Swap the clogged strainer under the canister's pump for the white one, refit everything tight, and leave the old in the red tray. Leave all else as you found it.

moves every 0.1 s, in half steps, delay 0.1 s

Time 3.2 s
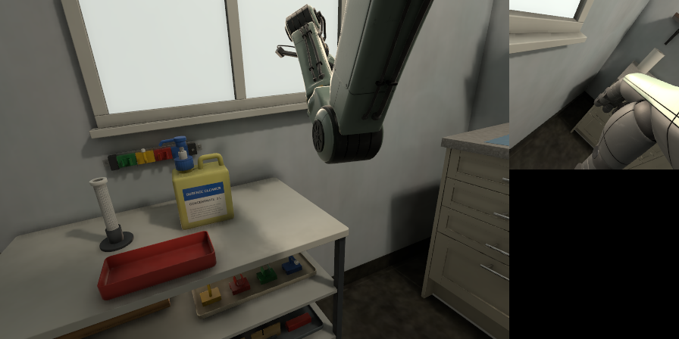C520 R555526454502599512580492559116t519487648i527625649m505626650r484626645e538526359

hold
R500494500
R500480500e500482500
R500464500e500464500
R500454500e500456500
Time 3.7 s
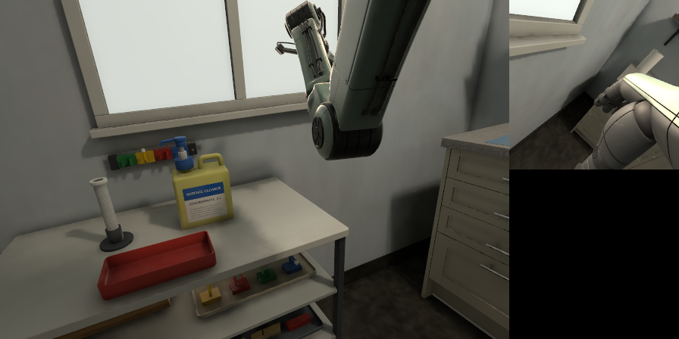C520 R555521454502599512580492559116t519487648i527625649m505626650r484626645e538522360

R501456498e499458502
R500462500e501460498
R500476500e500470494
hold
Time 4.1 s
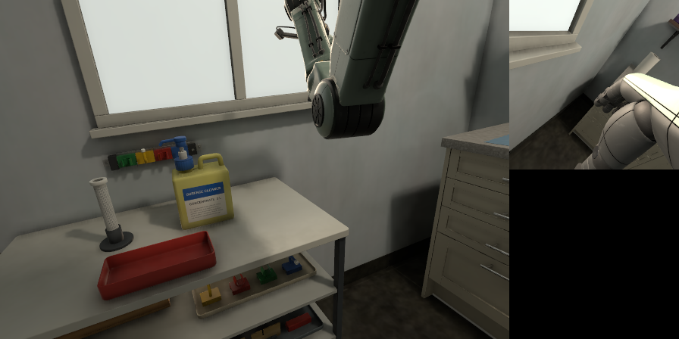C520 R555513454502599512580492559116t519487648i527625649m505626650r484626645e538515360

hold
hold
hold
hold
hold
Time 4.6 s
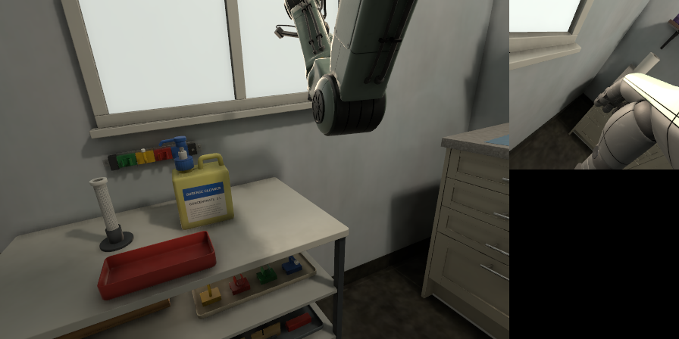C520 R555513454502599512580492559116t519487648i527625649m505626650r484626645e538514359

Ri501500500r500492501
Ri502500500m501500500r500462497
Ri503500500m502500500r502429468
Rm503500500r502439444
Rr504470443
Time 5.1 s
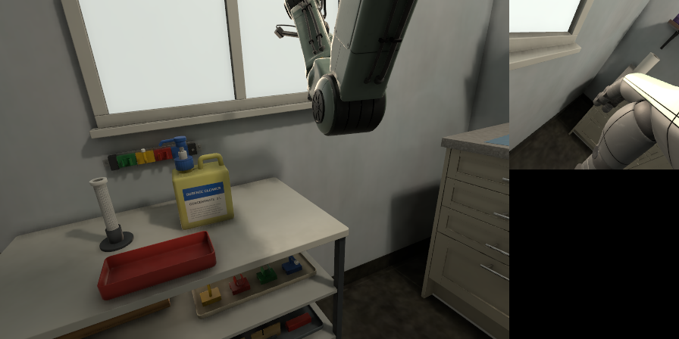C520 R555513454502599512580492559116t519487647i530625649m507626650r485554612e538513359

Rr501494468
hold
Rr500499497
R496500501t500503501i500494501m500497500
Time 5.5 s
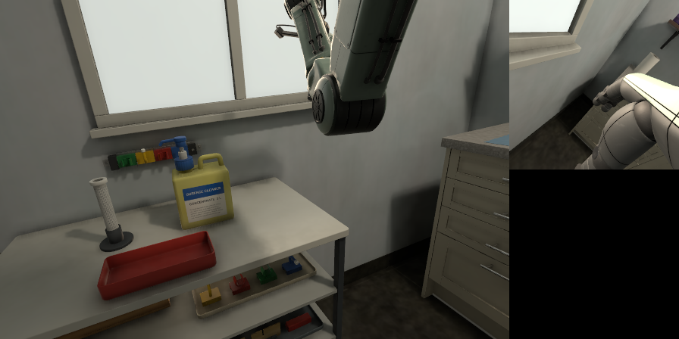C520 R555513454502599512580492559116t519487647i530625649m508626650r486548581e538513359

R485500499500498500500t500506501i500491501m500493500
R467502497500496500500t500509501i500490500m500491500
R444504495499494502500t500510500i500490500m500490500
R418506492499492502500t500510500i500490500m500490500
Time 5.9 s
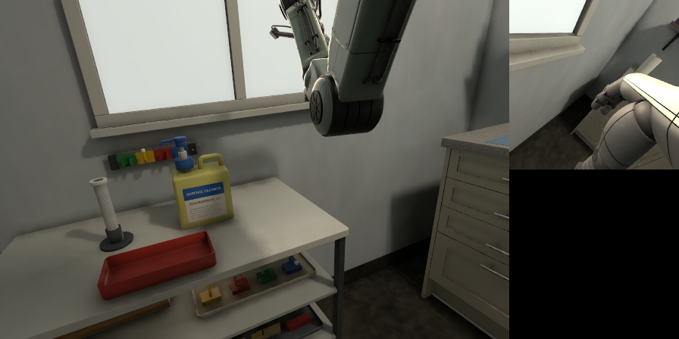C520 R548514453501599512579492561098t520497649i530612650m508616650r486548580e536514358

R397508486498490499500t500510500i500490500m500489500
R385510484496488501500t500510500i500496500m500489500
R378510484497486503500t500505500i500496500m500495500
R376508485501486504500t500504500i500496500m500495500
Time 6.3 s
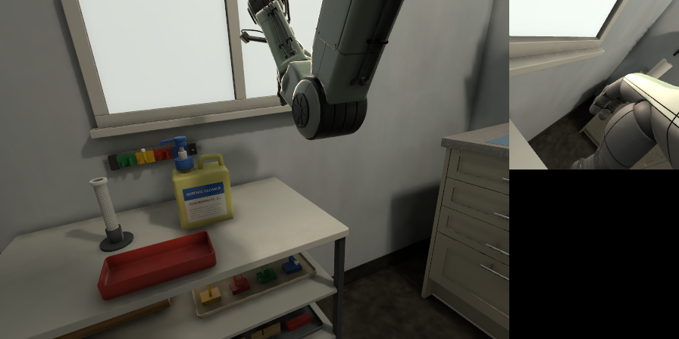C520 R524516450500599510573493568076t520509649i530603650m508603650r486548580e527514356

R375506487502484505500t500504500
R376506490502480507500i500499500r500500499
R376506490503478510500t501516499i500493500m500492499r500501497
R377506488502480511500t500501500i501500500m500499500r500501500
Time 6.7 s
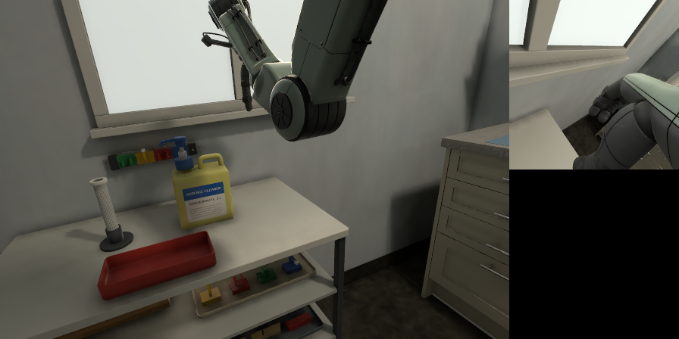C520 R496517448494599512563495577064t520516649i530598650m508598650r486548579e519513355

R377506488500480511500r500500501
R376508484501482509500i500503500
R378510480499486504500
R378514472496490499500m500501500
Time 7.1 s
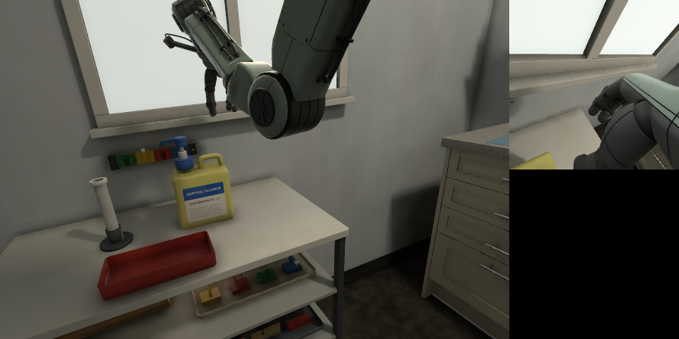C520 R468519444488599511553497585067t520513649i531600650m508599650r486548580e509510354

R382518467492496493500
R398520464489502490500
R421520465489506488500
R447520470491506488500
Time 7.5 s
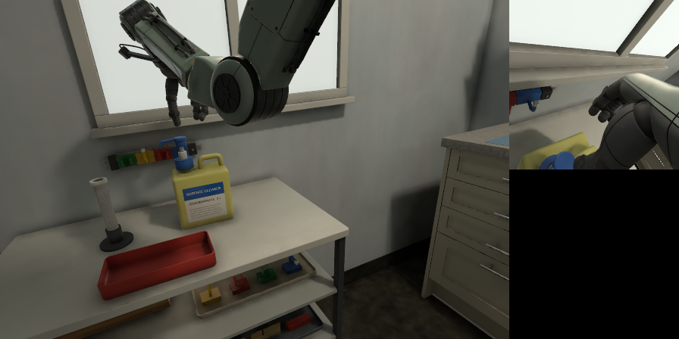C520 R448523437495600505553499585068t520513649i531600650m508600650r486548580e498505355

R469516480492504493500
R486510491495502496500
R497504497
hold
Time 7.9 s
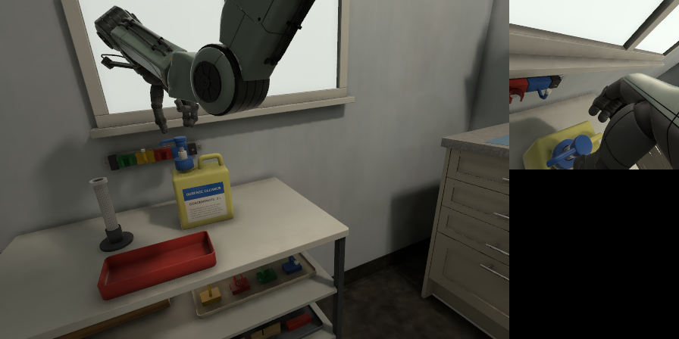C520 R442526433501600500555499583068t520513649i531600650m508600650r486548580e491500355

hold
R501510498
R502522494
R501536490499500502500
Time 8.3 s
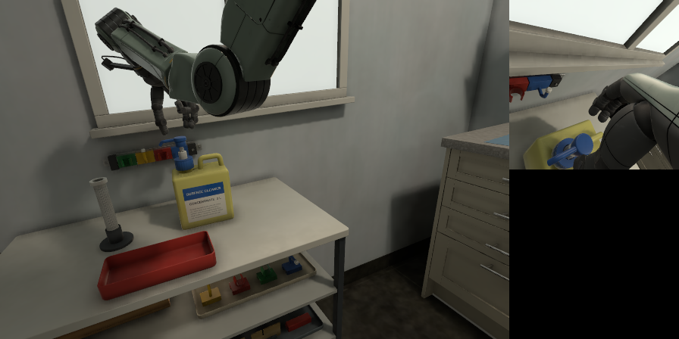C520 R442528433500600500555500583068t520513649i531600650m508600650r486548580e491500355

R502548488
R503558492
R501562496
R500562500
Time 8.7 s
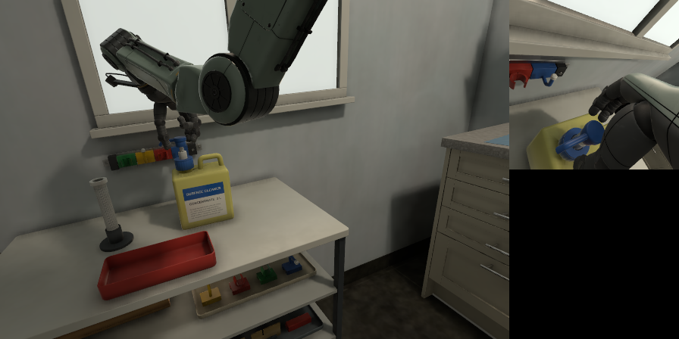C520 R443539431500600500555500583068t520513649i531600650m508600650r486548580e494504352

R500558500
R500544500
R500528500
R501512498
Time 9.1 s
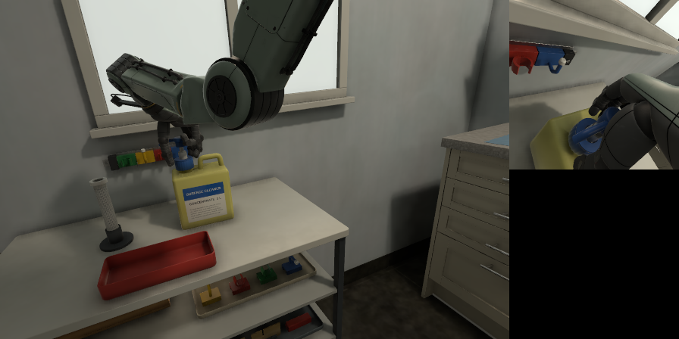C520 R442551431500600500555500583068t520513649i531600650m508600650r486548580e496505351

hold
hold
hold
R499502502t500502500i500499500m500498500
Rt500505500i500495500m500495500
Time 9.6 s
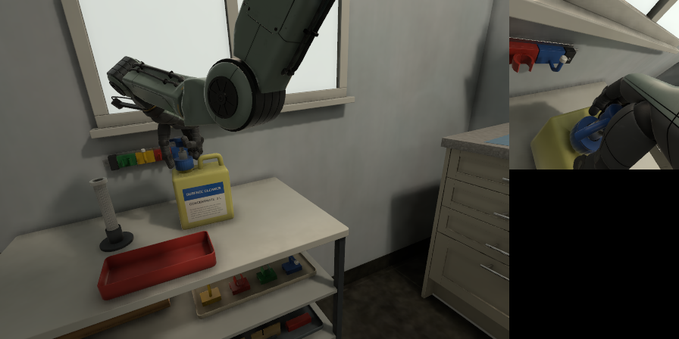C520 R442551431500600500555500583068t520513649i531600650m508600650r486548580e496506350

R501500503t500505500m500495500
Rt500504500i500495500m500495500
R500500500t500504500i500495500m500495500
Rt500504500i500495500m500495500
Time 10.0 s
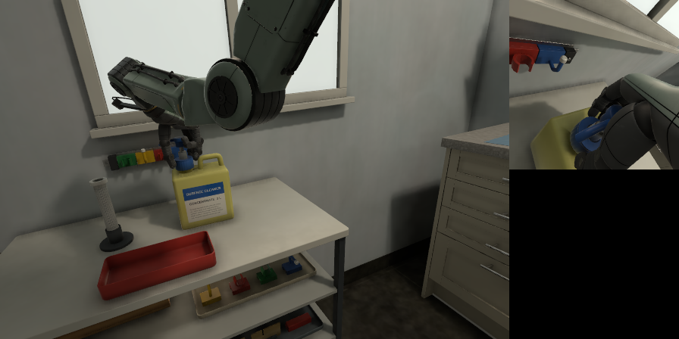C520 R443551431500600500555500583058t520518649i531595650m508594650r486548580e496506351

Rt500504500i500495500m500495500
Rt500504500i500494500m500500499
Rt500504500i500499500m500501500
Rt500505499i500497499m500496499
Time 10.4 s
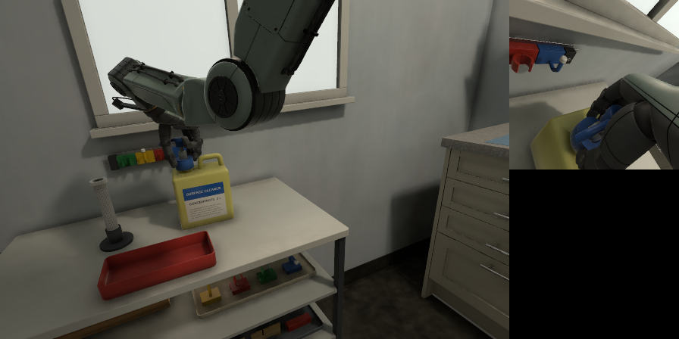C520 R443551431500600500555500583049t520522649i531589650m508591650r486548580e496506351

Rt501517497i499490498m500490498r500500497
Rt502528493i498484497m499484496r500500496
R500500500500498500500t502531491i498482496m499484495
R500498500500492500500t502532491i498482496m500483495r500500497
R501498498500482500500r500500497
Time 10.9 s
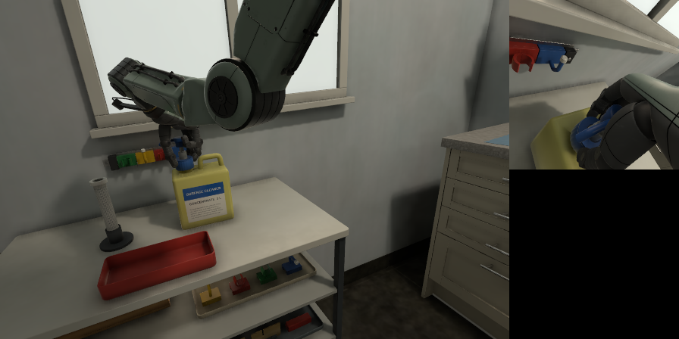C520 R442551431500600500554500584045t520525648i531588650m507589649r486548576e497506350

R500498500500464500500i498482496r500500497
R500498500500446500500r500501497
R500498500500434500500r500501497
R500498500499428502500
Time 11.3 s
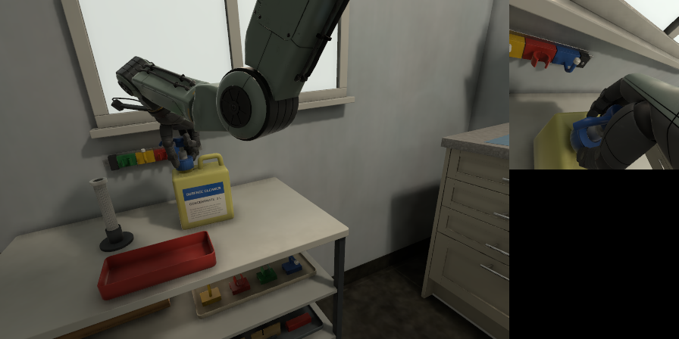C520 R443551431500600500531500595045t521525649i530588650m508589650r486549572e502510347

R498498499499428502500r500501497
R500498500500430500500
R500498500500432500500
R500498500499434502500r500502499
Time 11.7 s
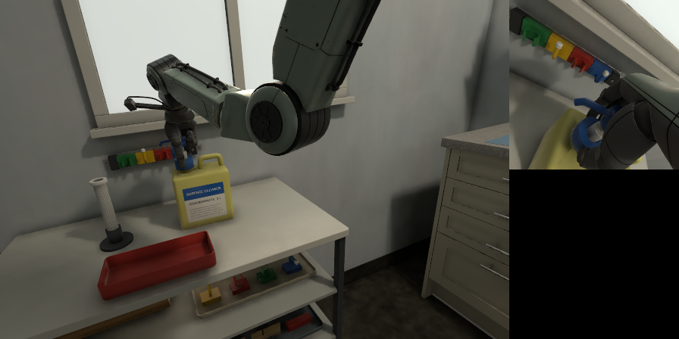C520 R443551431501600500478500598045t519524649i531588650m508589650r486550569e512515344

R500498500499434502500
R500498500500434500500
R498498499500434500500
R498498499500436500500
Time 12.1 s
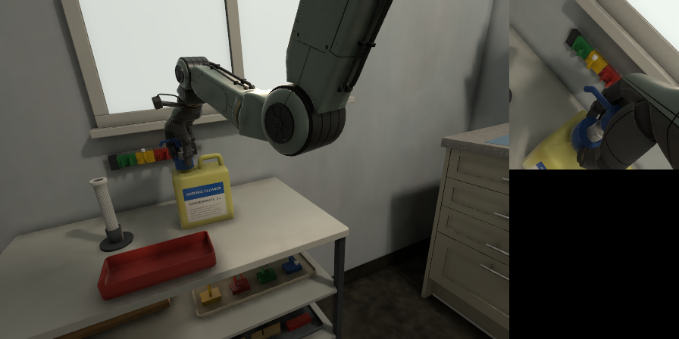C520 R443551431500600500433500575045t519524649i531587650m508588650r486552568e517516346

R500498500498438499500
R497498501497446501500
R498498499497468501500
R500498500500488500500
